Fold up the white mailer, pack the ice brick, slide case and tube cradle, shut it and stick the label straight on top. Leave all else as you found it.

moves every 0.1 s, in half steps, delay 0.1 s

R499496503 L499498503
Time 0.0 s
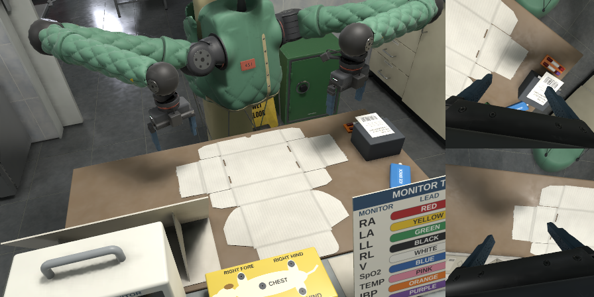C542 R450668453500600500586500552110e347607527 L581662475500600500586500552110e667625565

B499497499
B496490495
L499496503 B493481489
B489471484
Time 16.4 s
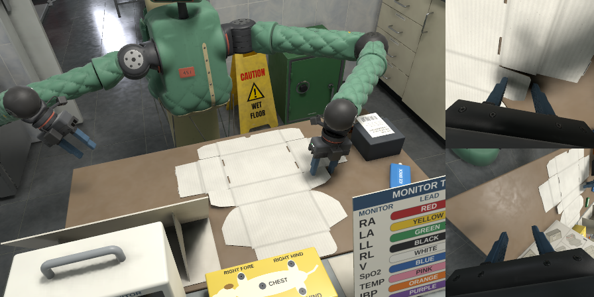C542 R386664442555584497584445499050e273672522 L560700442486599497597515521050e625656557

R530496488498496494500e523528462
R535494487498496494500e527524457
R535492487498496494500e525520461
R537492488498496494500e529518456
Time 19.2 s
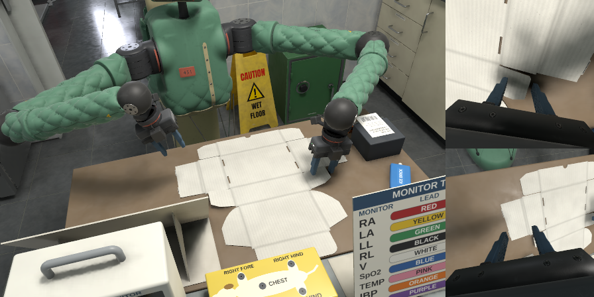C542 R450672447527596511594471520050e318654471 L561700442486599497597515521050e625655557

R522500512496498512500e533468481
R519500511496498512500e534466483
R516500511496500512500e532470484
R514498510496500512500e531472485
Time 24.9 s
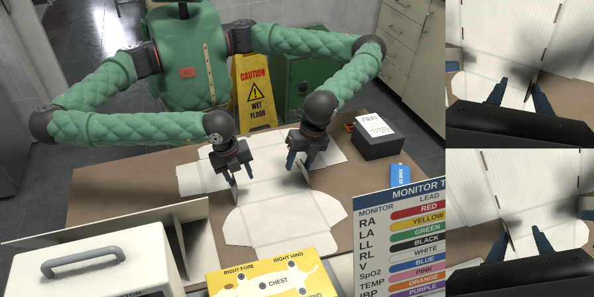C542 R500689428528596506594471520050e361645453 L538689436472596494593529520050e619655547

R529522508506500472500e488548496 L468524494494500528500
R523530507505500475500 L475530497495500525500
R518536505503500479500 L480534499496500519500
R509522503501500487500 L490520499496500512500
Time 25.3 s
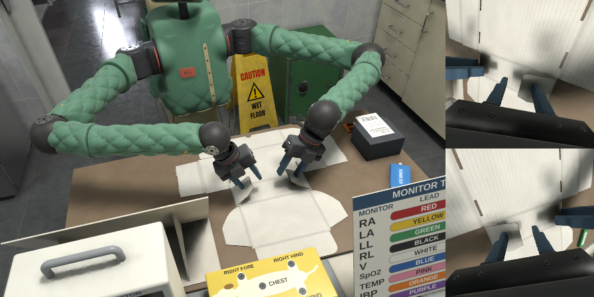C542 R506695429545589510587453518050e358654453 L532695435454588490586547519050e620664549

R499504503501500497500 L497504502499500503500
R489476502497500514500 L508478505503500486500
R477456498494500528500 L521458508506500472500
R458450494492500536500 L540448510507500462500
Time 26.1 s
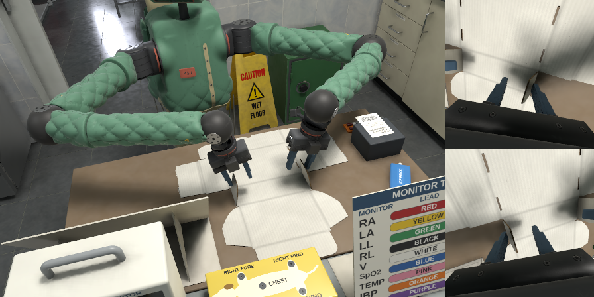C542 R495688429520598504596479521050e360640454 L542688439479598496595521521050e620651549

R408516564496500517500e444500517 L558516594504500483500
R393524547498500508500e418518524 L577524586
R377528531e398526534 L596526576
R369530522e388532543 L609530573
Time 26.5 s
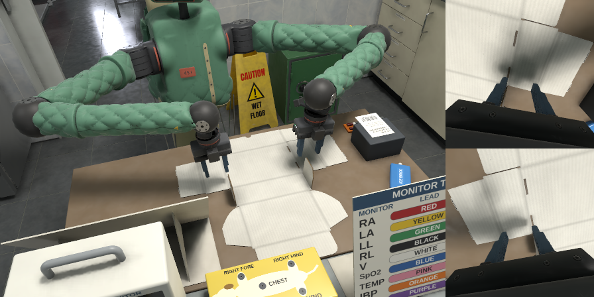C542 R476692440507600501598493521050e347637458 L555692457493600498597507521050e628650563

R377528519e396534545 L600530567e537522591
R410536515e431532533 L572536549
R452538510 L536538527
R483528504 L513528509
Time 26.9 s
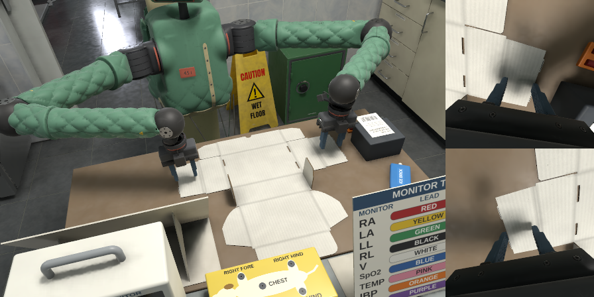C542 R452699444507600501598493521050e325643468 L575699471493600498597507521050e637654583

hold
hold
hold
R510498505 L492500498
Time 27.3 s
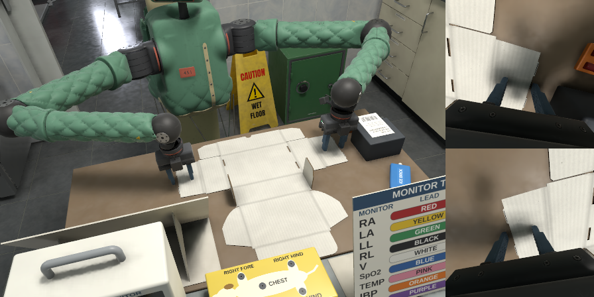C542 R450702444506600501598494521050e323645469 L576702472493600499597507521049e637656585

R519500507 L485500498
R518500505 L483500496
R509498503500500500500 L489500498500502500500
R507494503499500503500 L492496498500502496500
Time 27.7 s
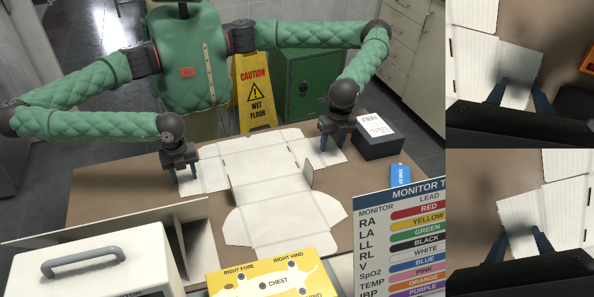C542 R453703445505600501598495521051e326644467 L575702471495600499598505521051e637656583

R507488503498500508500 L492490498501500490500
R507484503496500517500 L490484499502500485500
R508480505495500522500 L488478500505500478500
R509476506494500528500 L486474500506500472500
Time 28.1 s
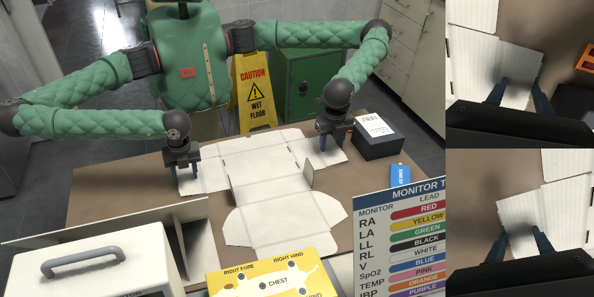C542 R453701445495600499598505521052e330642466 L575701471504600501598495521051e636654581

R512474504493500530500e580458473 L483472499507500470500
R515472505491500534500 L480472499506502465500
R519472507490500537500e599436477 L476474496507502462500e460442433
R521476508492500536500e607414489 L473478496508500464500e452418433
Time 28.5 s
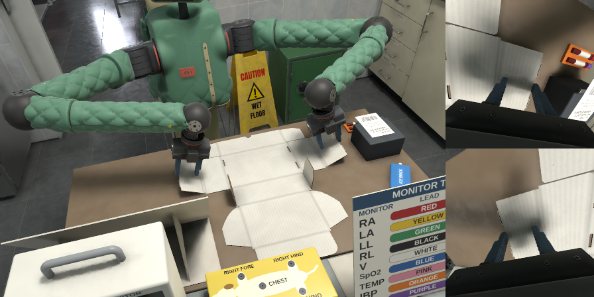C542 R454696445471595494593530519052e343633461 L573696471529596506593471520051e632647572

R524478508494500535500e613398499 L471474495508500464500e446406435
R527480509495500522500e595410508 L468478494505500478500e450418449
R524480508e558436513 L472480497e464434471
R500482504503498482500e478480514 L497482502496502517500e496454519
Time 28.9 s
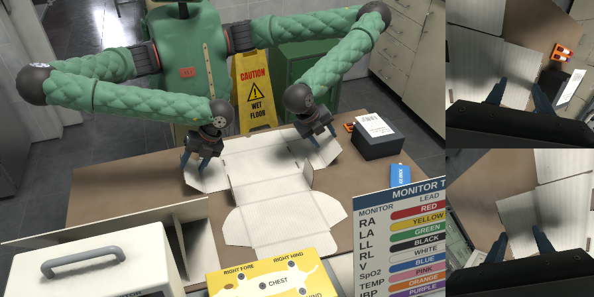C542 R459691446450586490584551518052e363613462 L569691470549587511585450519052e622629561

R474484507507500462500e409520518 L515482516492502536500e528486563
R475486539511500450500e381540522 L500482545489500550500e551522591
R496488579511500448500e391562515 L467486571487500554500e554544596
R516494603511500448500 L442494587487500554500e554564591
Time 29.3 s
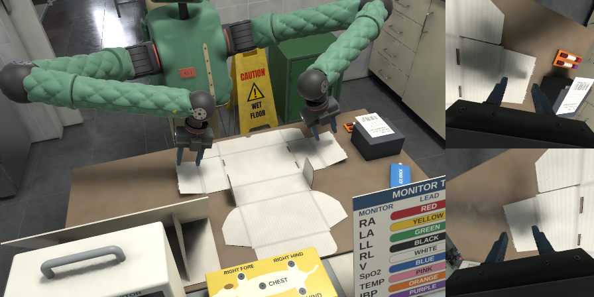C542 R456689454479598495595521521050e344615467 L568689478521598504596479520050e630626579

R525508610511500450500 L430506590490500551500
R537538591508500464500 L431538570494500535500
R539568565504500481500 L435566544499500520500
R532568534 L454568517501500509500
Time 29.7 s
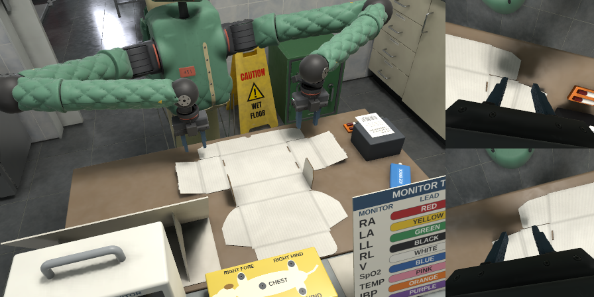C542 R463696473505600500598495521050e336625467 L554696493495600498598505521050e636638591

R517548515502500496500 L475550506
R504522507 L489524505
hold
R498500504
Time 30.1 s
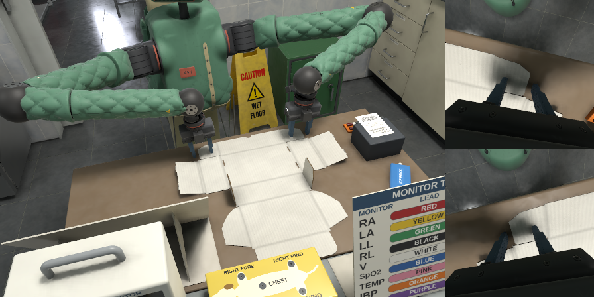C542 R465702475506600501598494521050e338628465 L551702493494600499598506521050e637641589

hold
R501500502 L496500500
R512500504 L486500500
R521500508e530494488 L475500497e488490474
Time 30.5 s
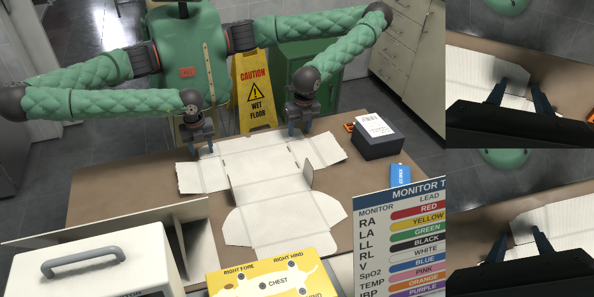C542 R466702475506600501598494521051e338628465 L551702493494600499598506521050e636641589

R518500505 L476500496e491492475
R509498503 L485498498
R506494501500500500500 L490494499500500500500
R506486501499500503500 L490486499499500498500
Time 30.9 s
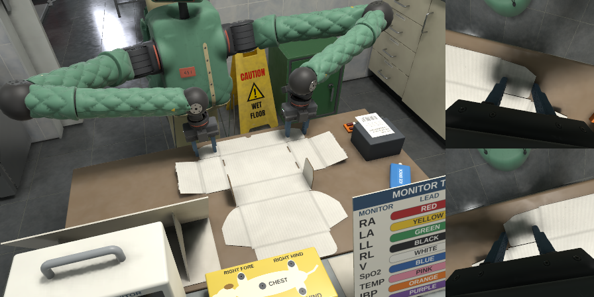C542 R468702476504600501598496521052e342626464 L548702493495600499598505521052e635639586

R507480503499500506500 L488480500500500496500
R508476505499500506500 L488474500500500493500
R510472505497500507500 L485472498502500492500
R513470506498500508500 L482470497501500490500
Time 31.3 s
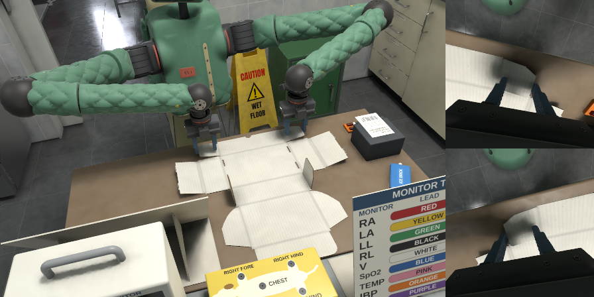C542 R469698476498600499598502520052e346622463 L548698493502600501598498521052e633635583

R518470505498500511500 L479470497502502489500
R519474504498500511500 L476472496502502489500
R522476505497500509500 L473474496502500489500
R519480504499500506500 L476478496
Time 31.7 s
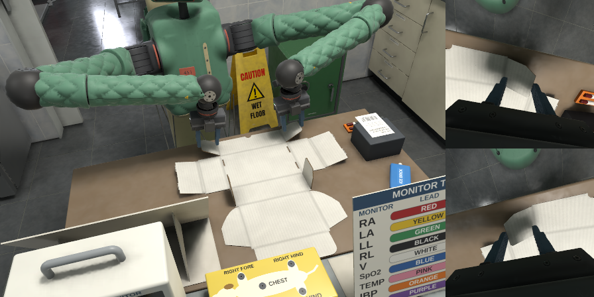C542 R471693476489599498597511520052e353617463 L545693492510599502597489521051e631631578

R501486502502500489500 L496488500498500511500
R479496497505498471500e419540511 L519498504492500529500e531538556
R465514494506498465500e395560518 L530514509491500534500e540552574
R465528497506500468500e405566515 L530526509493500530500
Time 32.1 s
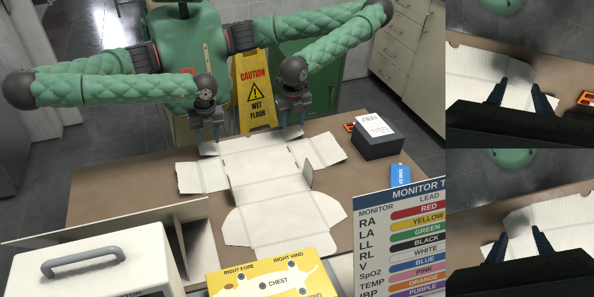C542 R469692476502600500598498521050e344620465 L547692492498600499598503521050e634634585

R479542497505500478500e439562506 L518540505495500522500
R492540498503500486500e471542499 L504540500497500514500
R500526500 L498526501
R499506503501500497500
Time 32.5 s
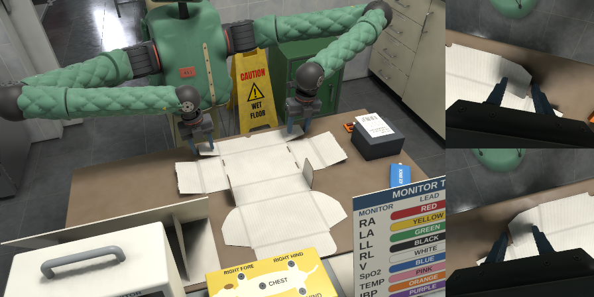C542 R467700475513599503597487521050e335629466 L549700493486599497597514521050e637641592

R499498503
hold
hold
R498498501
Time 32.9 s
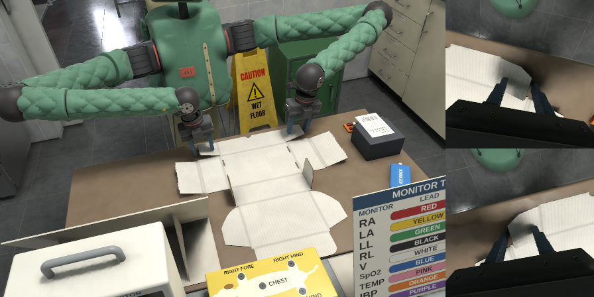C542 R467700475514599503597486521050e335629466 L549700493486599497597514521050e637641592

L499500498
R497498499 L498500497
hold
hold
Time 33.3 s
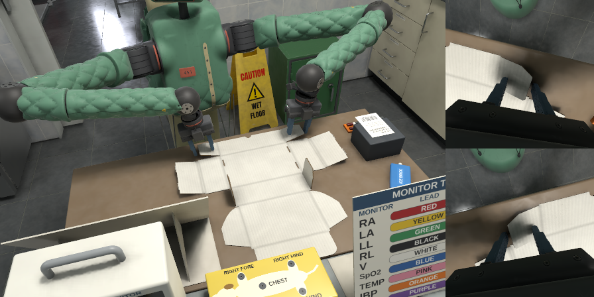C542 R467700475513599503597486521050e335629466 L549700492486599497597514521050e637641591

hold
R509498506 L488494500
R519494507 L479490497
R523480507499500506500 L476478496501502494500
R520466506498502511500 L476466496501502490500
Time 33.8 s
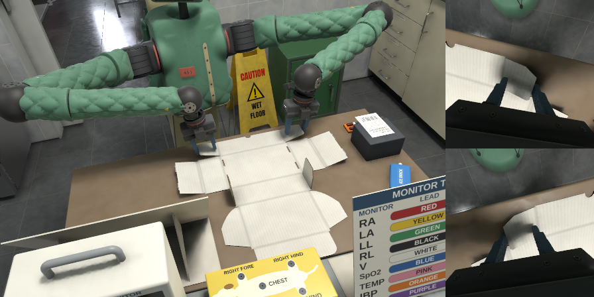C542 R469699476512599503597488521052e339627465 L547698492488599498597512521051e636639588

R529460508 L466460496500500493500
R536464508500500500500 L461464494500500500500
R544464510500500493500e538488490 L451464491500500507500
R554468513501500487500e536492489 L444468491499500513500
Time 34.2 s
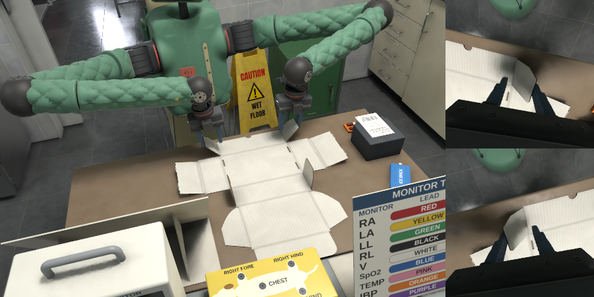C542 R475692477509600502598491520051e345623463 L541692491490600498597510520050e634635583

R554478513504500481500e521508489 L441476490496500519500
R551490513507500474500e507526488 L447488491495500525500
R545500511507500470500 L450500492494500528500
R543510511505500471500 L452510492493500530500e505530497
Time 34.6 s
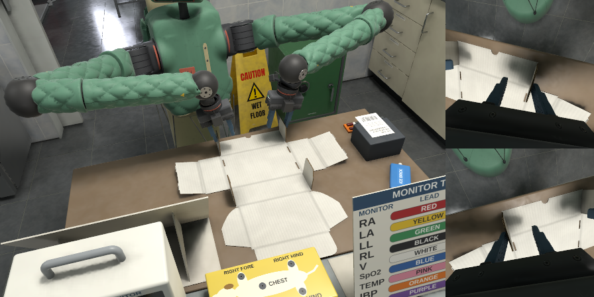C542 R487688479523597505595476519050e350622462 L530688488476597495595524520050e632635579

R534520509505500471500 L461518494493500530500e509540503
R529524508505500471500 L469524496494500528500e512544507
R520530506504500473500 L475532497495500525500
R516534506505500478500 L479532497494500520500
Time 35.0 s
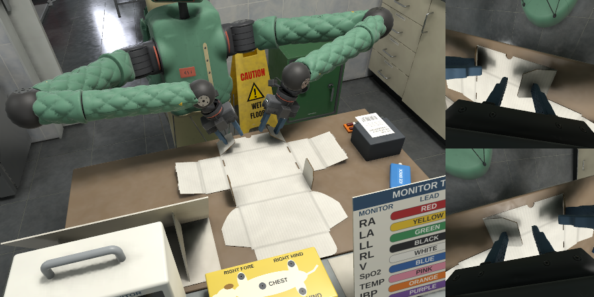C542 R494694481544589509587455518050e346633460 L522694487456589491587545518050e635644581

R509522503 L487522499496500512500
R501504502501500497500 L496502500499500503500
R488478500497500514500 L509478503503500486500
R475458497494500528500 L520458506507500470500
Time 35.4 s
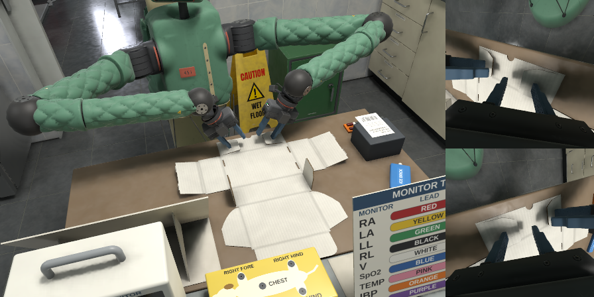C542 R495696481545589510587454518050e346635460 L521695487454588490586547518050e635646582

R458450494492500536500 L540450510507500462500
R442460495492500539500e519440511 L554460510508500461500e484446486
R430478514492500539500e513446513 L561480492508500461500
R429492538493496538500e514454510 L557496466507500462500
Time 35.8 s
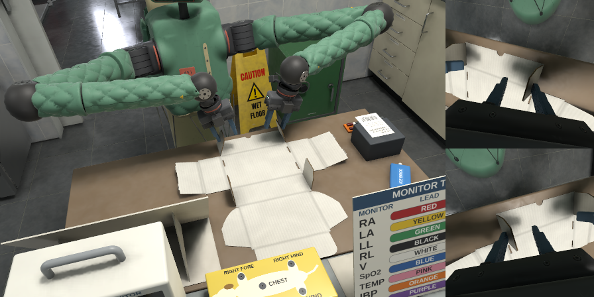C542 R484688481521598504596479520050e349622462 L532688487479598495596521520050e632635579

R445502562492484529500e521470503 L533510436506500472500
R462506574493466519500e522484498 L504518414504500481500
R477504560495438510500e518504491 L474526407503500486500
R484504539496414505500e513522487 L452530410502500489500
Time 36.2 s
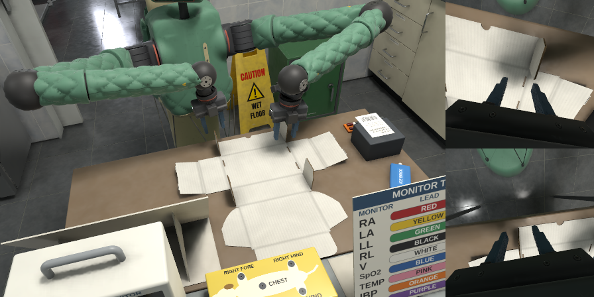C542 R476689493506600501593494537050e351617463 L535691473493600499598507520050e627631568

R489504524498404504500e512528485 L441534412501500490500
R490502518498404504500e512530485 L445532419499500491500
R495502518497402502500e512532485 L465520449
R495502518497402502500e512532485 L486506483
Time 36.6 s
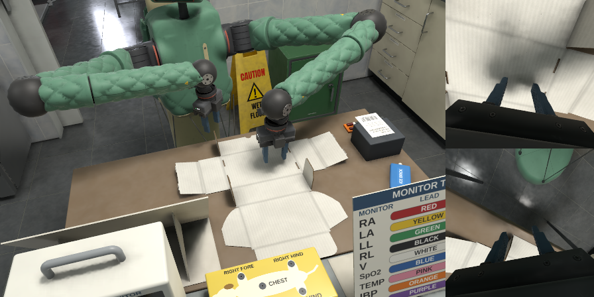C542 R474691497502600502539497592050e354622460 L524699455500600500598500520050e613630545

R495502518495404503500e510530486
R495500515495408503500e511528488
R498502508498442501500e506522491
R499500503500478500500
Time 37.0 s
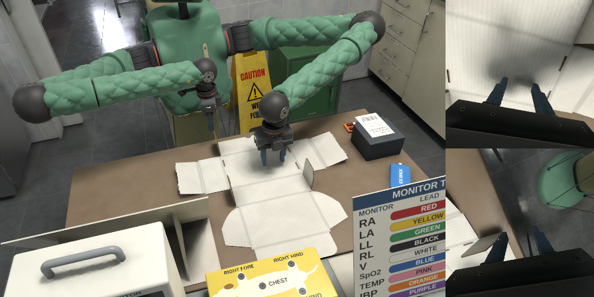C542 R473691500500600500483500599050e355626459 L524699455500600500598501520050e612630545

hold
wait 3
L499496503
R501496502
L501496502
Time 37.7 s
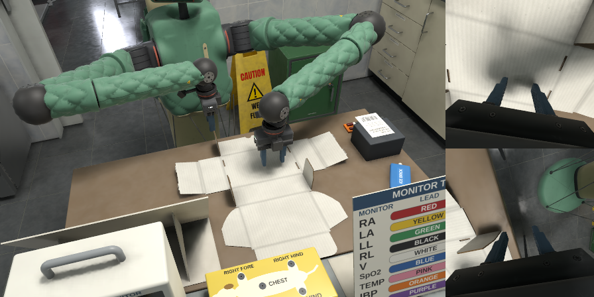C542 R473692500500600500479500598050e355626459 L524699455499600500598501520050e612630545

hold
R499498503
hold
R502500492500500500460 L499506503500500500526
R504504473500500500460 L500520500502500499500
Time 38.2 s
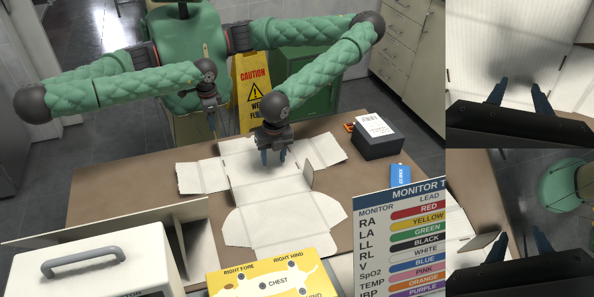C542 R473691500500600500479500598050e356626459 L524699455499600500598501520050e613630545

R507506460500500500460 L500528500
R509504459500500500465 L500528500
R507498467 L500520500
R506488472
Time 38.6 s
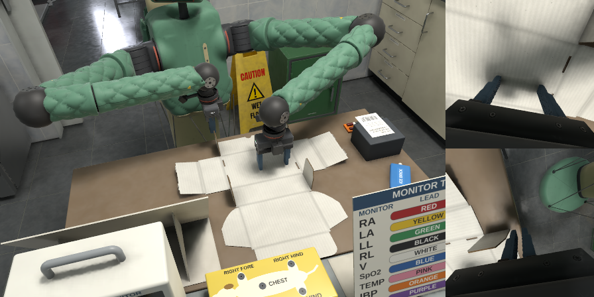C542 R475693492500600500479500598010e355629458 L524702455500600500598500520076e612632544

R505480475
R505472475e499490503
R507466470
R508466461
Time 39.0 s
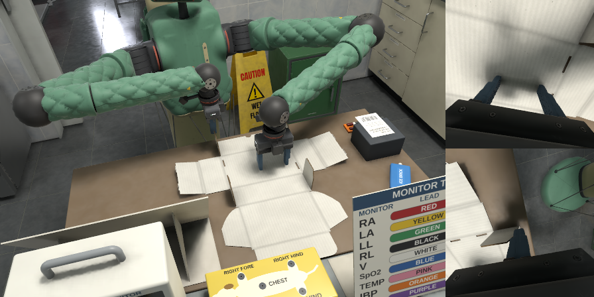C542 R476689488500600500479500598000e354628459 L524702455500600500598500520076e612632544

R509470454
R510476449 L499520503
R512484440
R514492436e509506496
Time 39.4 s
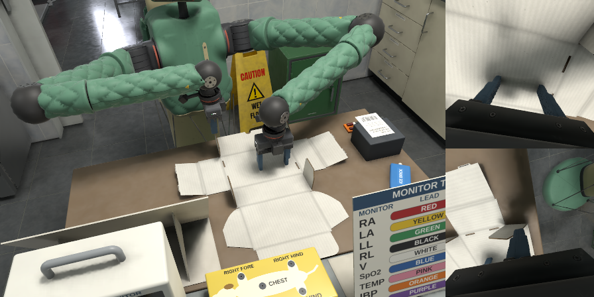C542 R478683479500600501479499598000e354627459 L524702455500600500598500521076e612632544

R513502435
R511510439
R509518444493502500500
R508526450483500496500
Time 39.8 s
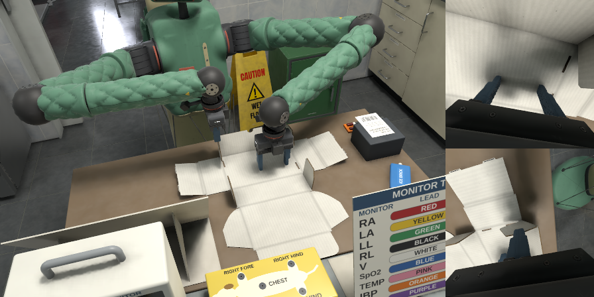C542 R481682464500600500479500598000e355628458 L524702455500600500598500521076e612632544

R506524465483500496500 L508498502506500501500
R502516485 L522460500514500503500
L537422495522500505500e492478498
L542400492527502504500e481468489
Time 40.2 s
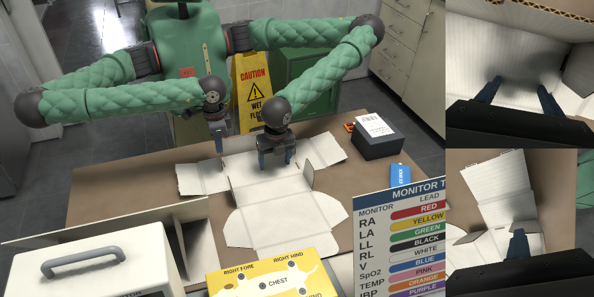C542 R482685457502600492480508598000e355629458 L526700454499600505598500521076e612632544

L547412477535502506500
L558436453546500509500
L566462432554500510500e428504418
R500508500500500500500 L569474422557500511500e401484404
